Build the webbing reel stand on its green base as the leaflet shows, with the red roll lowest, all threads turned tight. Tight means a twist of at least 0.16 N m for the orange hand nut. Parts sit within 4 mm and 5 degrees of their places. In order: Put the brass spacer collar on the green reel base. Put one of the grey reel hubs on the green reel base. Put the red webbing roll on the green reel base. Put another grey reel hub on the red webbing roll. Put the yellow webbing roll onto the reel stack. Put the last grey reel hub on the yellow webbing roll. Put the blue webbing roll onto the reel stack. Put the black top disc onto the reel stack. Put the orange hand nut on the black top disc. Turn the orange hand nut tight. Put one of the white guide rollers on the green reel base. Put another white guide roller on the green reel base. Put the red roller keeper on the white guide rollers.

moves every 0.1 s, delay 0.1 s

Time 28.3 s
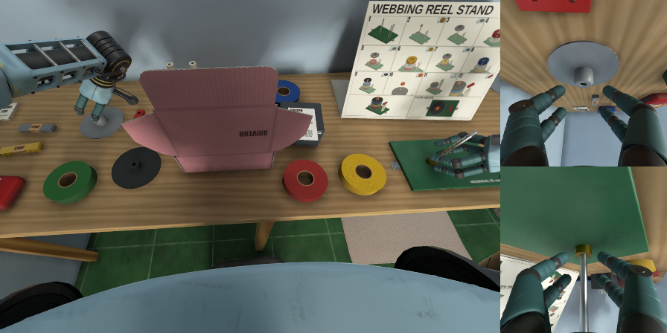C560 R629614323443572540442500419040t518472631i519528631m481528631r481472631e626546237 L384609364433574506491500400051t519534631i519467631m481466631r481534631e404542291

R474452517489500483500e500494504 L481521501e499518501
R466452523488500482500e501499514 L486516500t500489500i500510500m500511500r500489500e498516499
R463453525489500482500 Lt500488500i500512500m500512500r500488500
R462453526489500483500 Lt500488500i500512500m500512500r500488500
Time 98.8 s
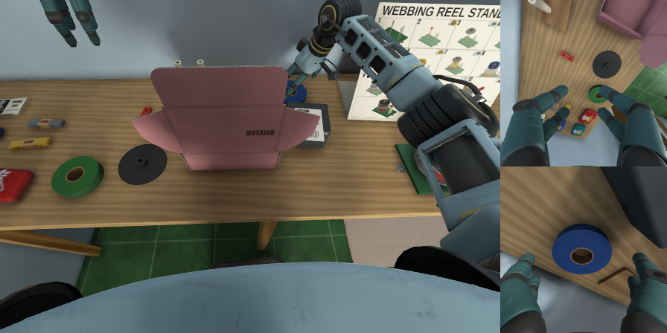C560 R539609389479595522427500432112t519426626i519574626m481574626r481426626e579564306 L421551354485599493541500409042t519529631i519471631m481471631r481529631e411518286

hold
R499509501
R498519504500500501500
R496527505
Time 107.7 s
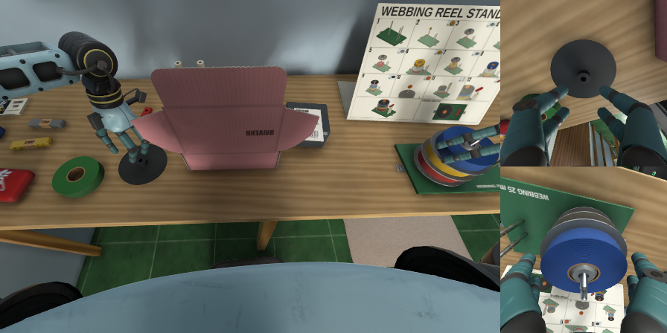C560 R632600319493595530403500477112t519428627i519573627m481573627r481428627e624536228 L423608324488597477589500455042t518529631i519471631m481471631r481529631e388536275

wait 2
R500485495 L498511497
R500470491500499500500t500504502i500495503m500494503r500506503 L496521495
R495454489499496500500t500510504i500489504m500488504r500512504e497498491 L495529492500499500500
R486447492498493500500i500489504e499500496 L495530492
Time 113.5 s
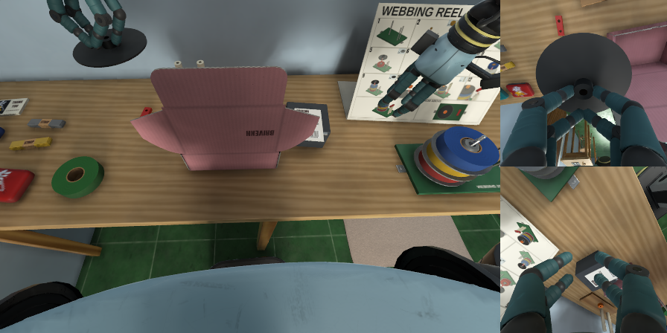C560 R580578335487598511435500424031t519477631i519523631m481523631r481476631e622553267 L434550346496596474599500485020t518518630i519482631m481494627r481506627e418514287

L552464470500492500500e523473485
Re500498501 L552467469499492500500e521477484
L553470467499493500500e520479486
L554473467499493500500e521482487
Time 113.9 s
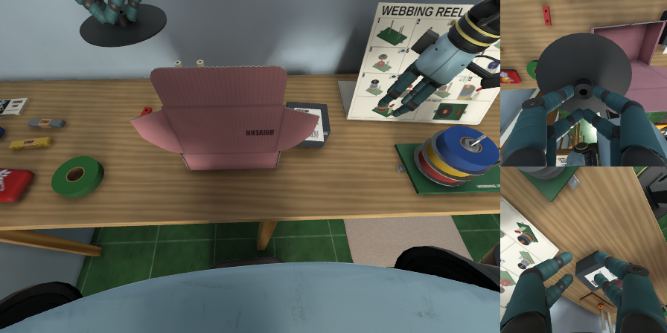C560 R580578335486598511435500424031t519477631i519523631m481523631r481476631e622553267 L451537338498597475600500494020t518518630i519482631m481494627r481506627e426503282

L556476466500493499500e521484487
L557479465500493499500e522486488
L557482465500492499500e523488489
L558485465499492499500e525489490
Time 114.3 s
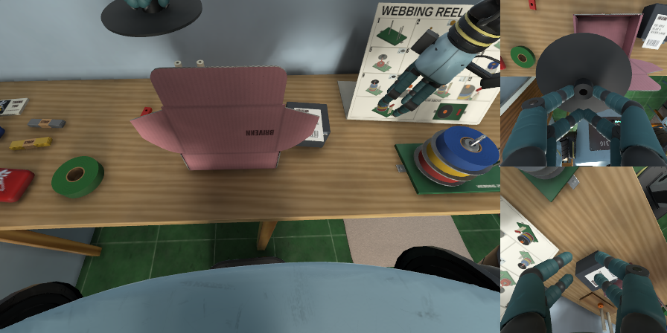C560 R580578335486598511435500424031t519477631i519523631m481523631r481476631e622553267 L469529327500597475600501502020t518518630i519482631m481494627r481506627e433497277

L559488465499492499500
L559491464499493499500
L560495464500493499500
L560498464500493499500
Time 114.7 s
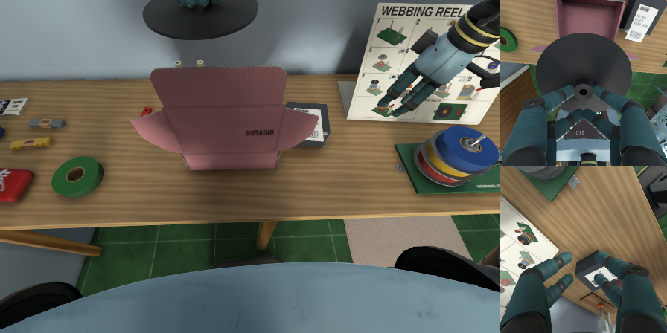C560 R580578335486598511435500424031t519477631i519523631m481523631r481476631e622553267 L489524316502597474599501510020t518518630i519482631m481494627r481506627e441494273

L560502465500492499500e533498490
L558504466499493499500e534499490
L552505469499494499500e531501491
L542505474500495499500e524503497
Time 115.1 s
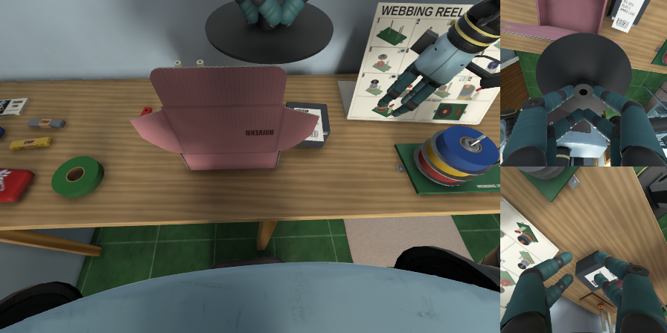C560 R580578335486598511435500424031t519477631i519523631m481523631r481476631e622553268 L509524305504597475598501518020t518518630i519482631m481494627r481506627e451492270

L527504483500496499500
hold
hold
Lt500489497i500519493m500504498r500496498
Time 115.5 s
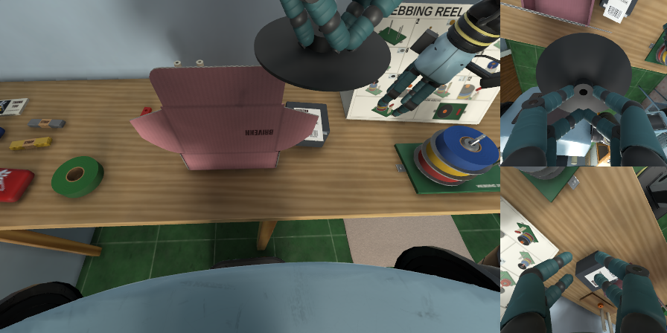C560 R580578336486598511435500424031t519477631i519523631m481523631r481476631e622553268 L520525299506597475597500523020t518518630i519482631m481494627r481506627e457493268

Lt500493499i500512496m500498501r500502501
hold
Lt500492498
Lt500492497
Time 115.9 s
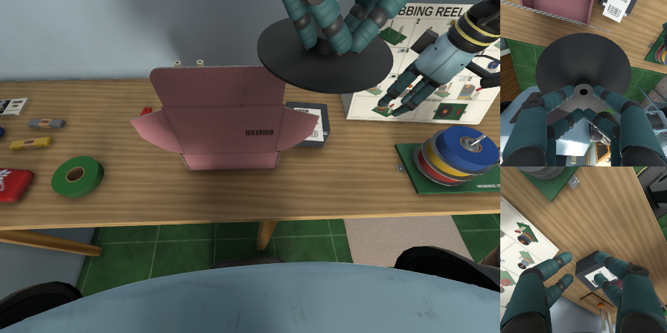C560 R580578335486598511435500424031t519477631i519523631m481523631r481476631e622553268 L520525298506597475597500523021t518519632i519481631m481493628r481507628e457493268

L498499498
hold
L498499498
hold
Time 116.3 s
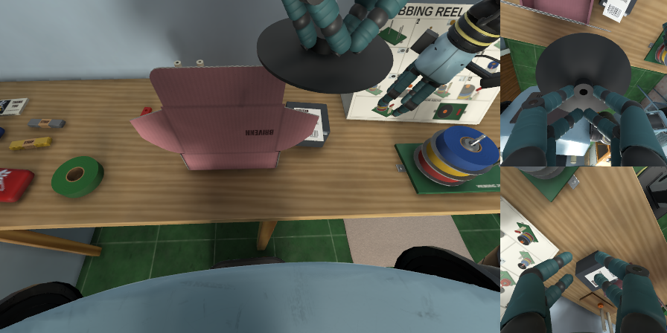C560 R580578335486598511435500424031t519477631i519523631m481523631r481476631e622553268 L520525298506596474597500523021t518518631i519481631m481492628r481508628e457493268

hold
B500498500
B500494500
B499487500
B499480500
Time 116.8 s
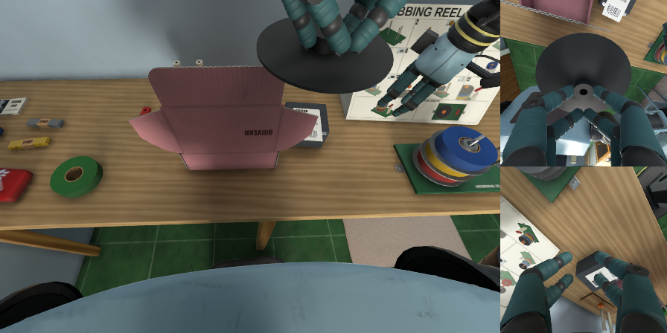C560 R580578335487598511435500424031t519477631i519523631m481523631r481476631e622553268 L520525298506596475597500523021t518518631i519481631m481492628r481508628e457493268

B499473500
B498467500
B498461501
B498456501
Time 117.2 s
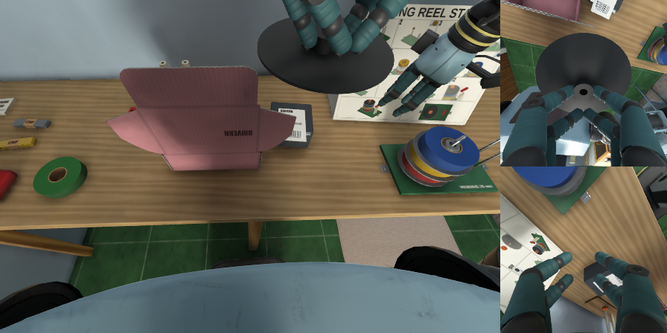C560 R580578335487598511435500424031t519477631i519523631m481523631r481476631e620553267 L520525298506596474597500523021t518518631i519481631m481492628r481508628e455493268

B498452500
B497448500
B497444500
B497441501
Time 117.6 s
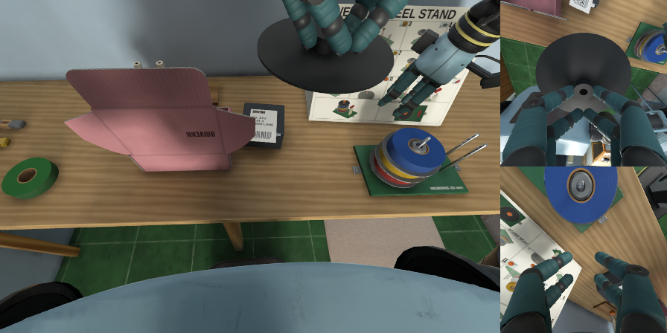C560 R580578335486598511435500424031t519477631i519523631m481523631r481476631e619553267 L520525298506596474597500523021t518518631i519481631m481492628r481508628e454493268

B497439501
B496438500
B496438500
B497439500
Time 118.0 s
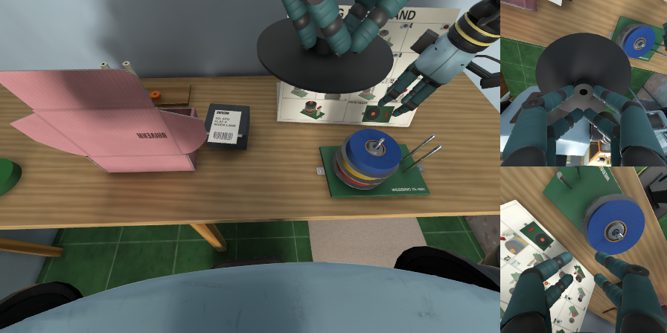C560 R580578335486598511435500424031t519477631i519523631m481523631r481476631e622553267 L520525298506596474597500523021t518518631i519481631m481492628r481508628e457493268

B497441501
B497443501
B497445501
B497448500
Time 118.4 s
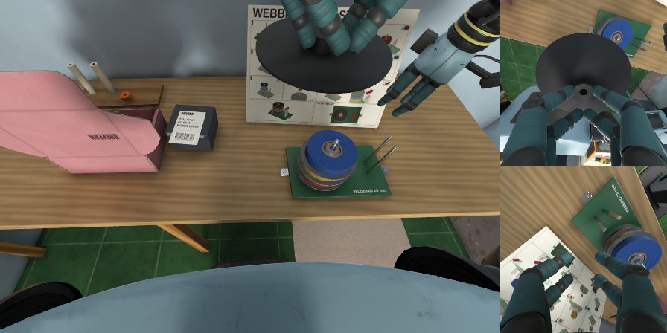C560 R580578335486598511435500424031t519477631i519523631m481523631r481476631e619553268 L520525298506596474597500523021t518518631i519481631m481492628r481508628e453493268

B497453500
B498458500
B498464500
B499470500
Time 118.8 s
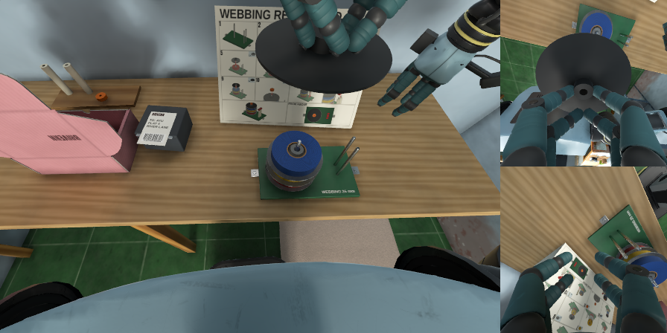C560 R579578336486598511435500424031t519477631i519523631m481523631r481476631e619553268 L520525298506597475597500523021t518518631i519481631m481492628r481508628e454493268

B499476500
B499482500
B499489500
hold
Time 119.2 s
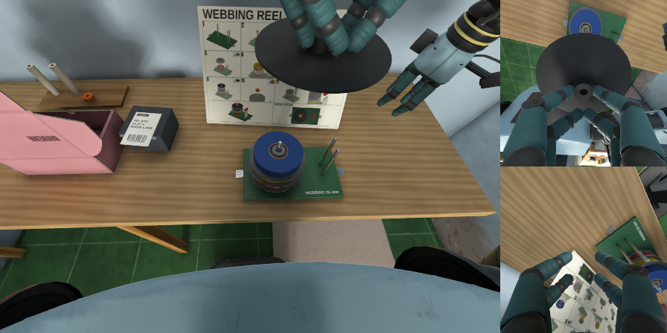C560 R579578335486598511435500424031t519477631i519523631m481523631r481476631e620553268 L520525298506596474597500523021t518518631i519481631m481492628r481508628e455493268

hold
hold
hold
hold
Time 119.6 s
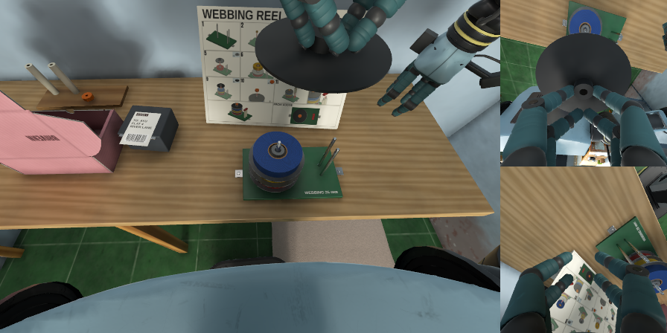C560 R580578335487598511435500424031t519477631i519523631m481523631r481476631e622553268 L520525298506596474597500523021t518518631i519481631m481492628r481508628e457493268

hold
hold
hold
hold
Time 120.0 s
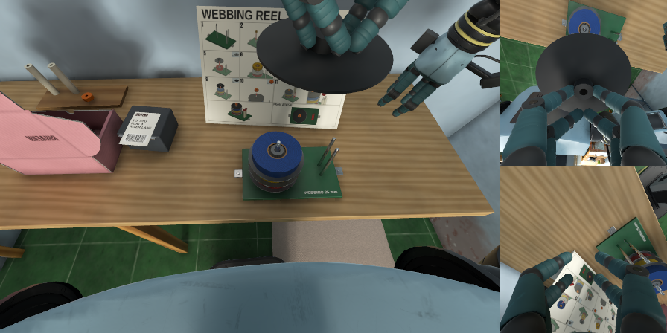C560 R580578335486598511435500424031t519477631i519523631m481523631r481476631e622553268 L520525298506596474597500523021t518518631i519481631m481492628r481508628e457493268

hold
hold
L498513502
L497528506
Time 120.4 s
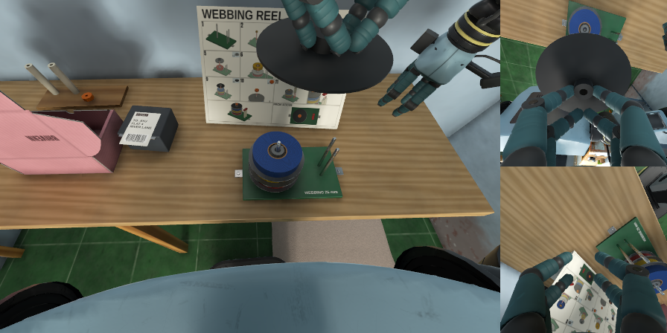C560 R580578335486598511435500424031t519477631i519523631m481523631r481476631e622553268 L520525298506597475597500523021t518518631i519481631m481492628r481508628e457493268

L496545510
L496555513501500500500t500490497i500515495m500502499r500497499e491505511
L496562515t500489496i500517493m500505497r500495497e493507513
L496565515t500487495i500520492m500507496r500493496e496510514
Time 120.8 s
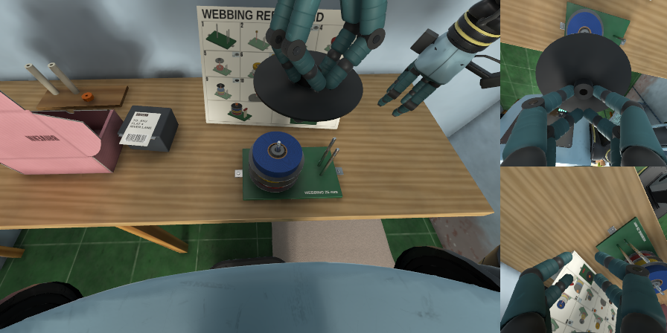C560 R580578336486598511435500424031t519477631i519523631m481523631r481476631e622553268 L519540302506596474597500523021t518518631i519481631m481492628r481507628e454494271

L496566515t500486495i500522491m500509496r500492496e498513517
L496566516502500499500t500485494i500524489m500510495r500490495e500515518
L495566516t500484494i500525489m500511495
L495564515e499524525
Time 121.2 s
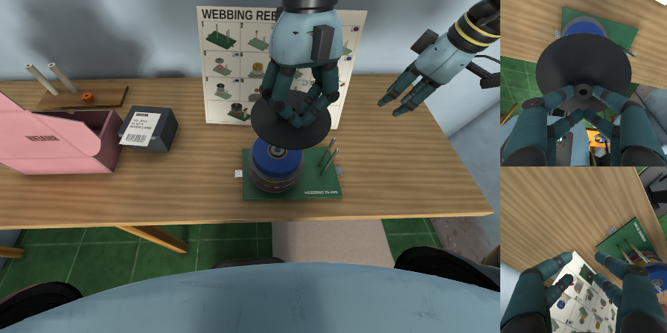C560 R580578335486598511435500424031t519477631i519523631m481523631r481476631e622553267 L518562308506597475597500523020t518518631i519481631m481494627r481506627e453498276

L496557512e499524524
L497546509
L498529504
L499514501
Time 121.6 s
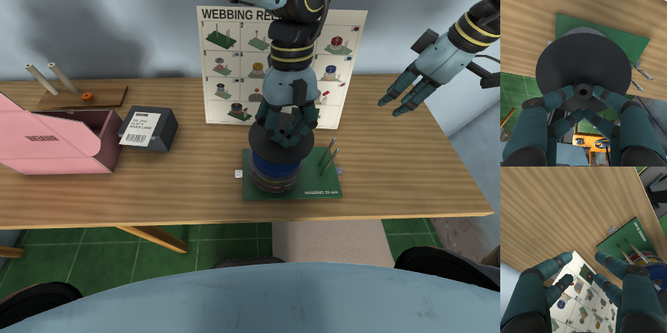C560 R580578335486598511435500424031t519477631i519523631m481523631r481476631e622553267 L518581312506597475597499523020t518518631i519481631m481494627r481506627e453505283

hold
L499500499501501500500t500489496i500519492m500503498r500496498
Lt500493498i500512496m500498501r500502501
hold
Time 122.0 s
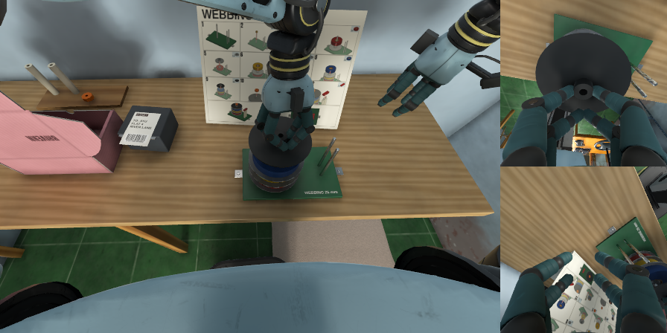C560 R580578335486598511435500424031t519477631i519523631m481523631r481476631e622553267 L517583312506597476597499523020t518518631i519481631m481494627r481506627e453506285

hold
L499501499
L499503499
L499505499
L499506499
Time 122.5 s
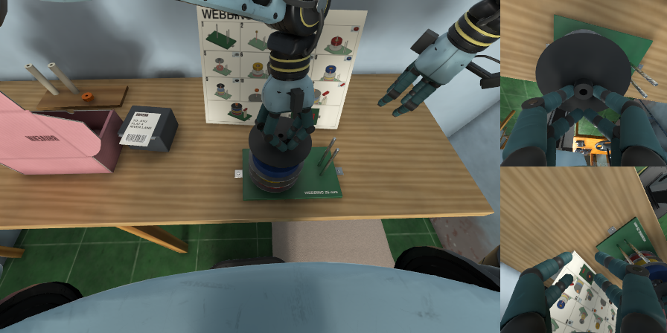C560 R580578335486598511435500424031t519477631i519523631m481523631r481476631e622553267 L517583312506597476597499522021t518518631i519481631m481492628r481508628e453506285

L499506499e499507506
L499506499e497509507
L499506499500499500500e497509507
L499507498
